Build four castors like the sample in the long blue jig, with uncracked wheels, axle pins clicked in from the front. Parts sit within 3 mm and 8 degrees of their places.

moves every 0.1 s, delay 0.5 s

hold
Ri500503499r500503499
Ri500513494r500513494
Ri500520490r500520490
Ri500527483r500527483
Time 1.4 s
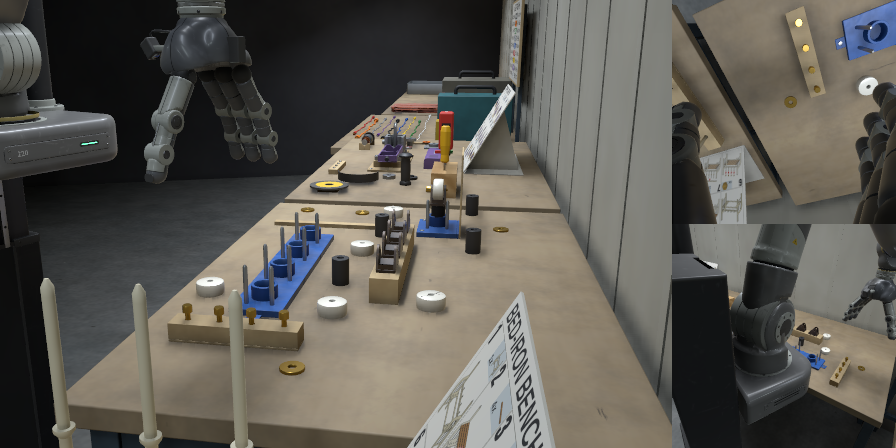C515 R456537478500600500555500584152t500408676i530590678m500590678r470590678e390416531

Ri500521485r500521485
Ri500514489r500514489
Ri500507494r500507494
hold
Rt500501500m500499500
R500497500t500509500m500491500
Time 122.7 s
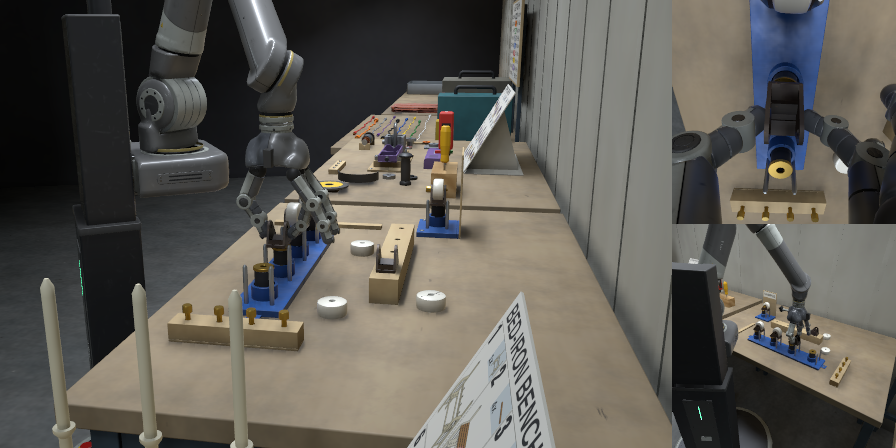C515 R472584556500600499598500482028t500473675i530596676m500524677r470597676e436443614

Rt500494500i500514492m500505500r500514492
Rt500496500i500517490r500520488
Ri500516490r500520487
R500498500i500514490r500513490
R500490500i500511492r500509493
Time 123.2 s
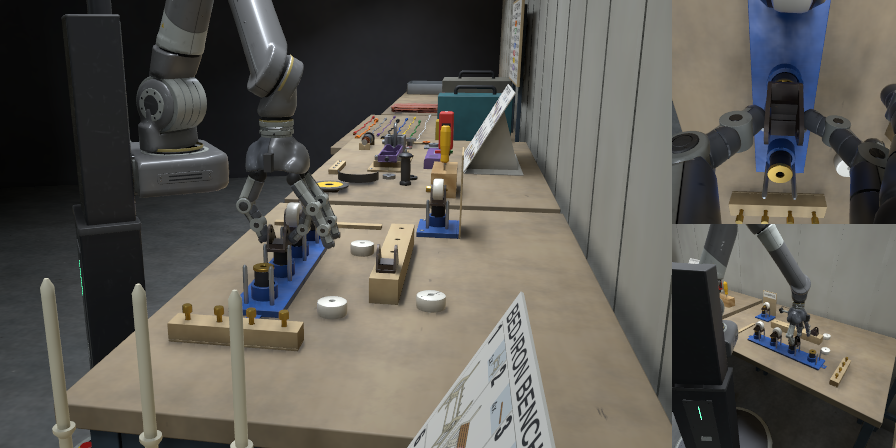C515 R472585556500600499598500482034t500470676i530596676m500528678r470597676e437444614

R500481500i500508494r500506495
R500474499500500499500i500506496
R503471495502501499500t500496500m500504500r500502498
R511478479509501497500t500492500m500508500
R519490463516502495500
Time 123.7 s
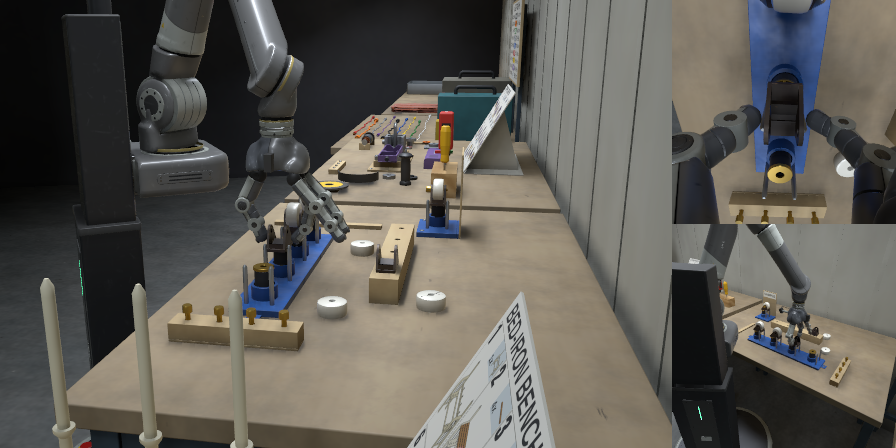C515 R472585556500600499598500482043t500466676i530617663m500532678r470619662e436443615

R521505458520503493500m500505500r500503497
R520516462521503492500i500502498
R517520466520502492500
R517521467519502493500t500499500
R517521467519503493500e503549435
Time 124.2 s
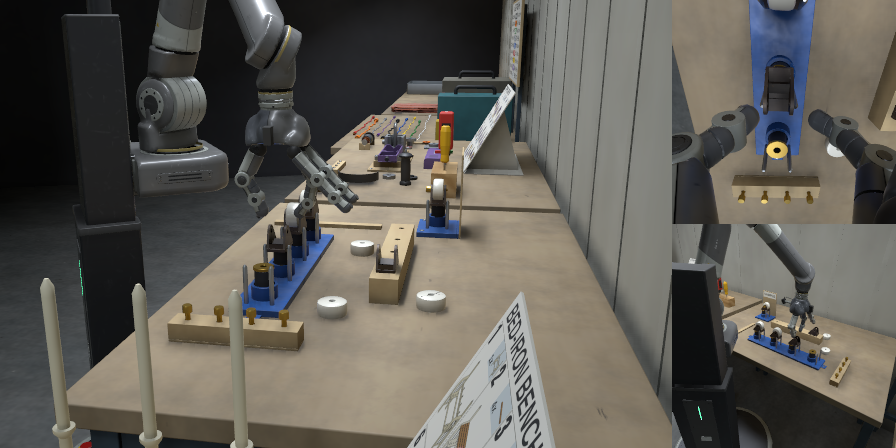C515 R475572551504600507598498480053t500461676i530623658m500537678r470623659e436444610

R516521468518503493500e490552435
R514520469516503494500e490555444
R514521472514502495500e496558454
R515521475512502495500e499558462
R510519482509502496500
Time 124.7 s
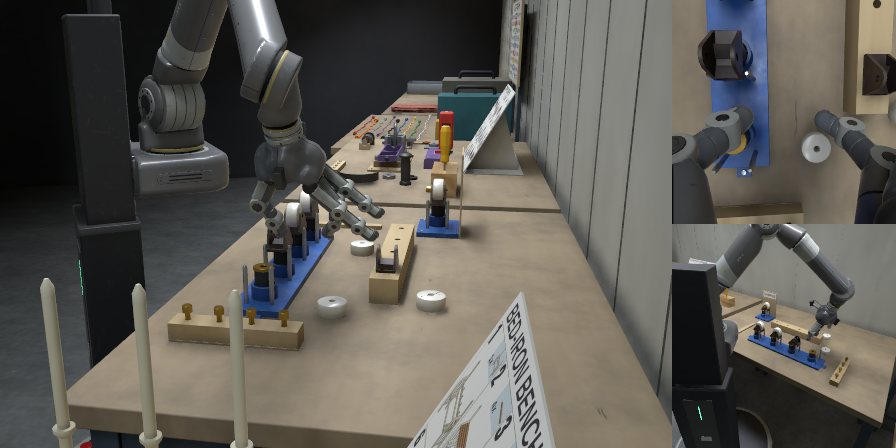C515 R486580532515589543597495475059t500458676i530623659m500540678r470622659e448467577

R505516490
R503509497501501499500
hold
hold
R499502500
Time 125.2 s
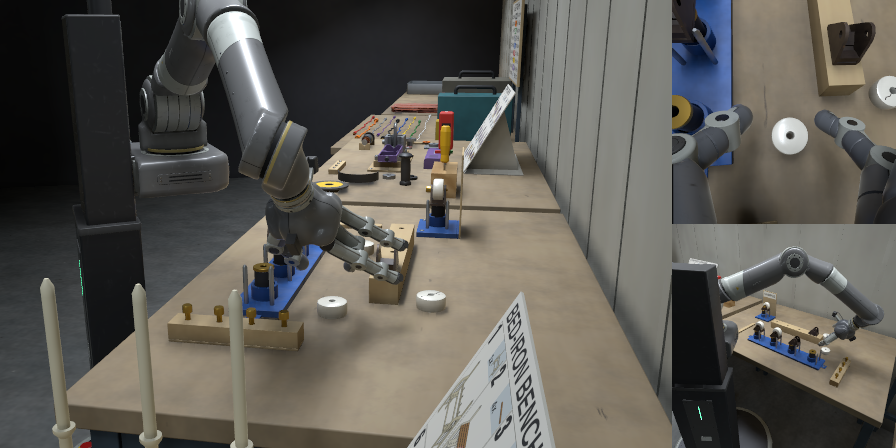C515 R495590517524573564595495470059t500458676i530623659m500540678r470623659e446496554

R501508500
R502515500
R502520500
R500522501t500504500i500502498m500496500r500502498
R500517501t500505500m500495500
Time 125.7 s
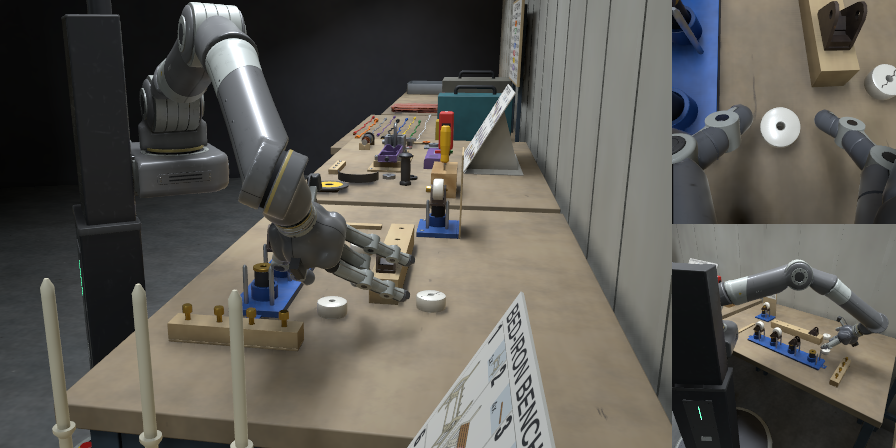C515 R496593515526571566595494469059t500458676i530623659m500540678r470623659e446499552

R500512500m500495500
Rt500505500m500495500
R500502500t500499500m500495500
Rt500499500m500495500
Rt500501500m500499500
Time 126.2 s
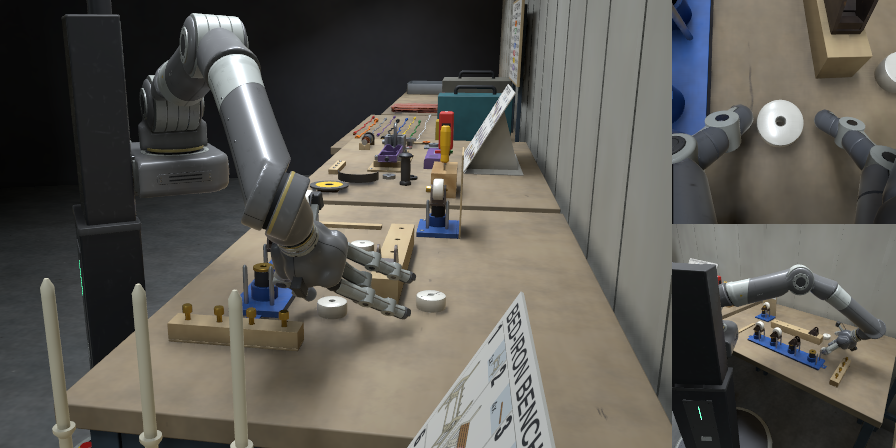C515 R496602516525571566595495469056t500459676i530622659m500539678r470622659e447505550

Rt500509498i500501499m500489497r500501499
Rt500518496i500498502m500477493r500498502
Rt500524493i500494505m500468488r500494505
Ri500492506r500492506
R500500500t500524493i500492506m500468488r500492506
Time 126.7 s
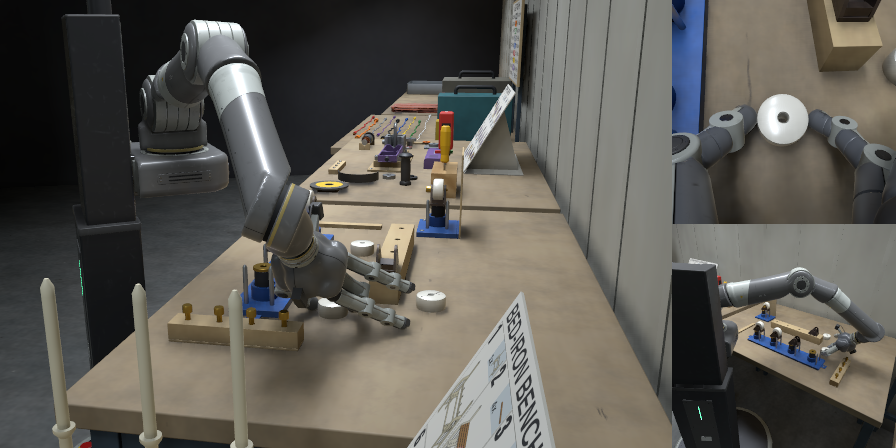C515 R496604515526571566595494469048t500461676i530622660m500532678r470622660e448506550

R500496500i500494504r500493505
R499490501t500523493i500498501r500493505
R498483504500501502500r500494504
R496477507499503506500
R492472516496508515500e515456527
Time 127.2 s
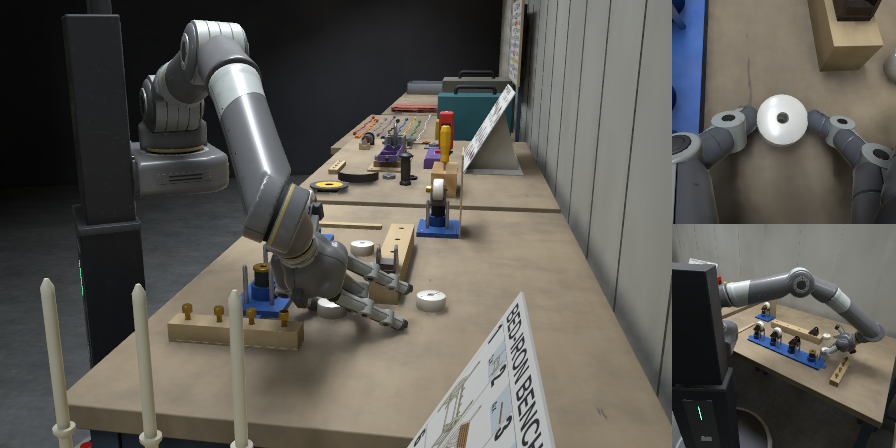C515 R496604516525571566595495469043t500464675i530613667m500530677r470615665e448506550

R488469524494513523500i500504497r500498501e523445542
R486468528491517528500
R485471528489520532500r500497501
R486474527487522532500r500497501
R487476526486522530500r500496502
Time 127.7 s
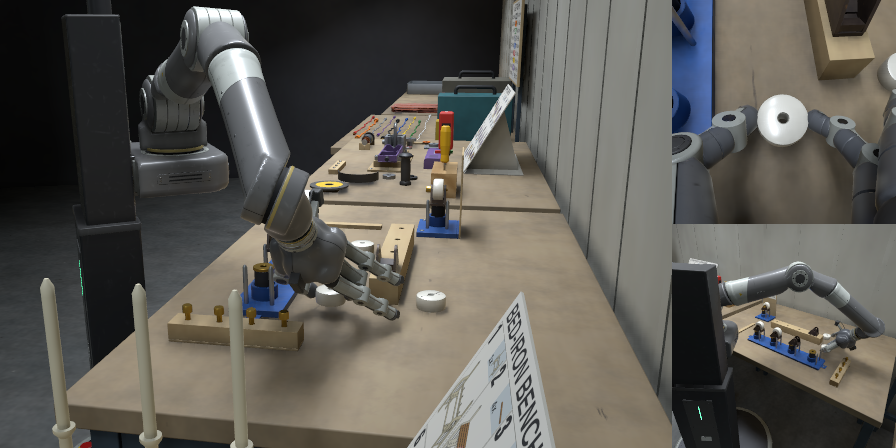C515 R495596518523574564594501465043t500465675i530604673m500531677r470607671e450493557

R487476526484523529500r500495503
R487477525483523527500
R488477525482522525500
R488478524481521523500
R488483525480521521500
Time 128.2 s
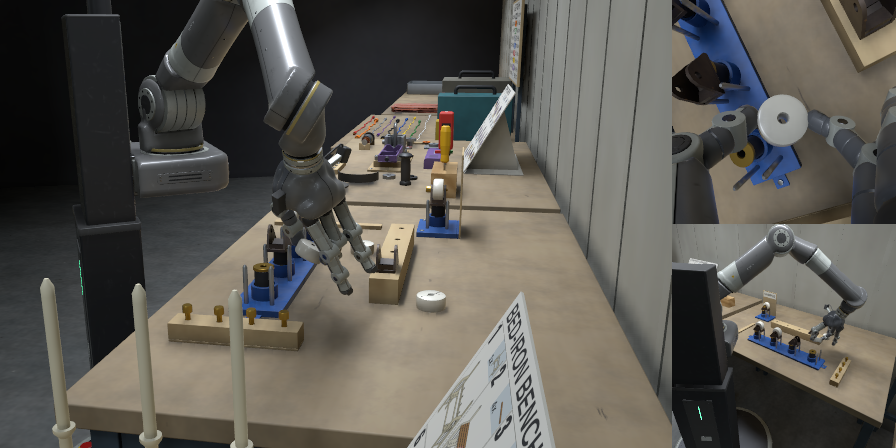C515 R486581532498591542564534430043t500465675i530602674m500531677r470602673e461468587

R486491527479520519500
R487499524481516516500
R491507517488510510500
R495510508494505506500
R498506502
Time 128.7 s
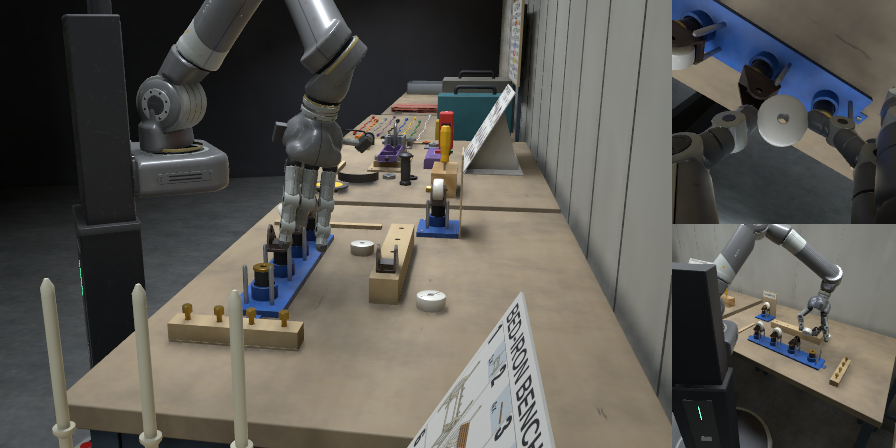C515 R478569545469594517512522403043t500465675i530602674m500531677r470598676e465458616

hold
hold
R500500500
R500502500
R499504501
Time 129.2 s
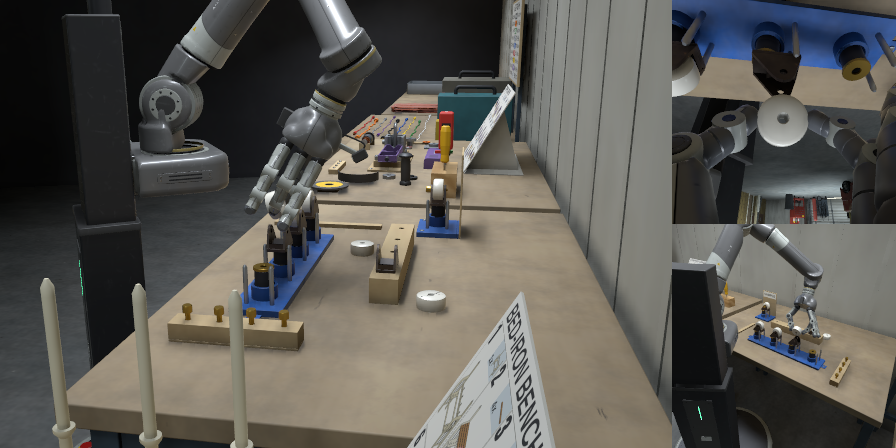C515 R473571554454589503488497401043t500465675i530602674m500531677r470598676e469458628

R498506502
R499507501500500501500
R500507501501500503500
R502508500501500508500
R504509499502500512500
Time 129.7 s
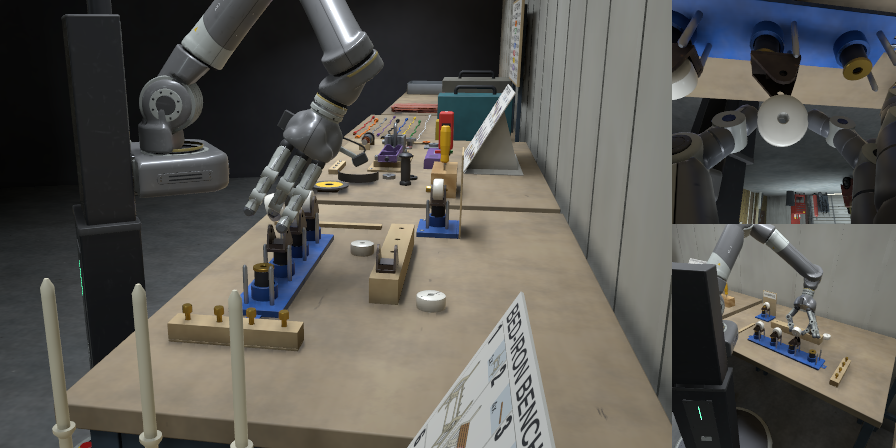C515 R473572554453588503488497401043t500465675i530602674m500531677r470598676e470459628

R506510500503500514500
R504510499503500513500
R503510499502500510500
R502511500501500507500
R502511500501500505500
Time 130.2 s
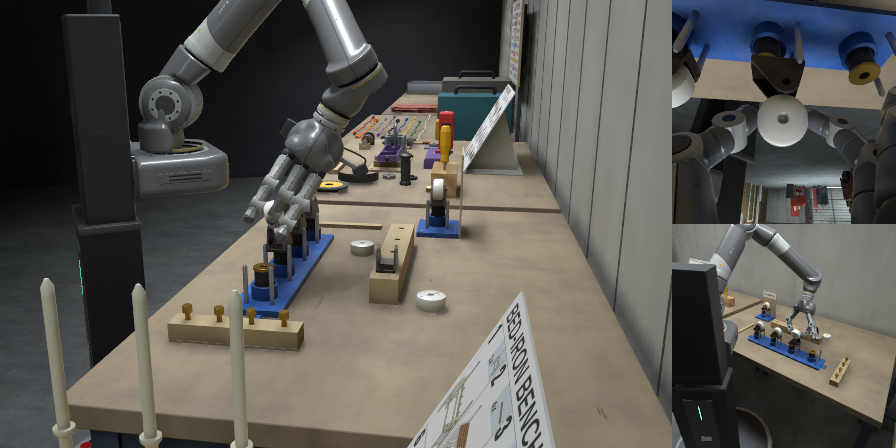C515 R473576554446584504488498401043t500465675i530602674m500531677r470598676e477466627

R501510500501500503500t500514497i500504498m500480494
R500506500t500502500i500501500m500496500
Rt500499500m500501500
Rt500498500m500502500
R500501500t500496500m500502500
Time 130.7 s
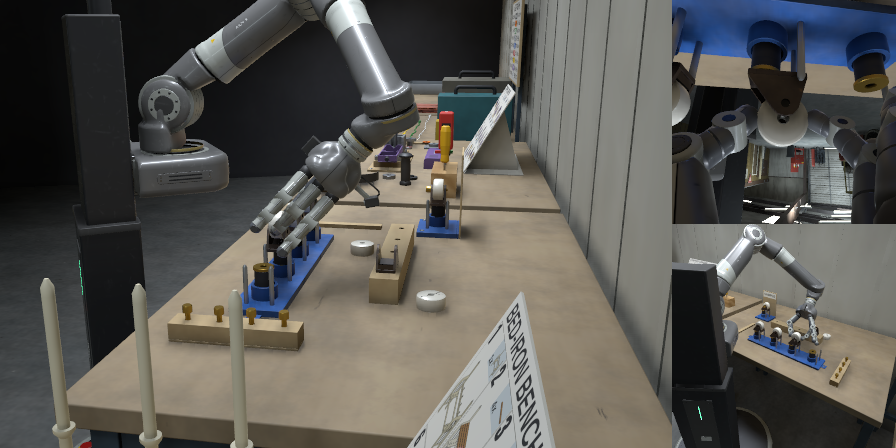C515 R475581554431572507489499401043t500465675i530602674m500531677r470598676e488479624

Rt500495500i500505497m500505500r500505497
Ri500509495m500505500r500515491
Rt500498500i500513491r500516490
Ri500516488r500515490
R500496500i500512491r500513490
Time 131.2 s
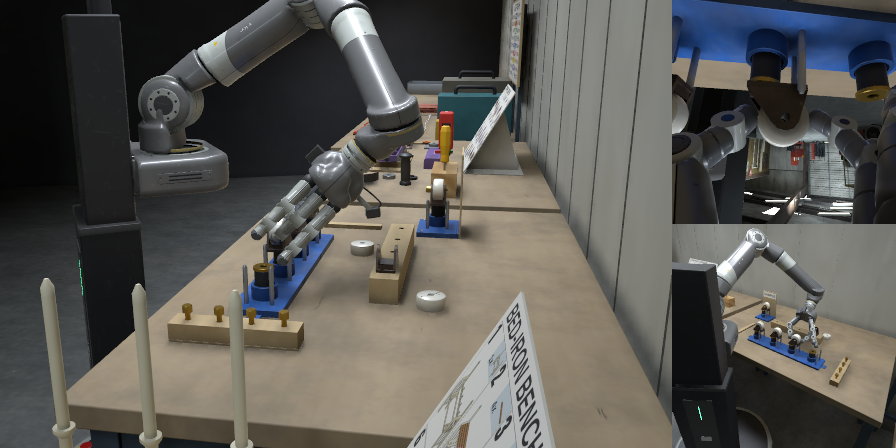C515 R475584554429570508489500401048t500463676i530601675m500534678r470598676e488480623

R500488500i500510493r500510492
R500480500r500507494
R501473500i500505495
R508473498504496497500t500504500i500507494m500495500
R522479494511487490500
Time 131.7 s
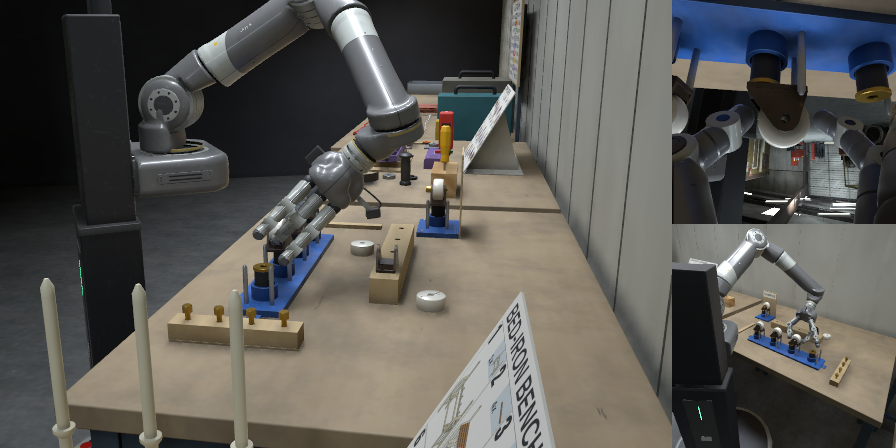C515 R475583554429570508489500401057t500459675i530612667m500539678r470616665e488480623

R532486491515479485500t500504500
R533493491517475482500t500503500i500499500m500494499r500499500
R531497491516473481500t500501500i500499500m500499500r500500499
R529499491514472480500t500504500i500499500m500494499r500499500
R529501492512471480500t500501500i500502499m500501500r500502499
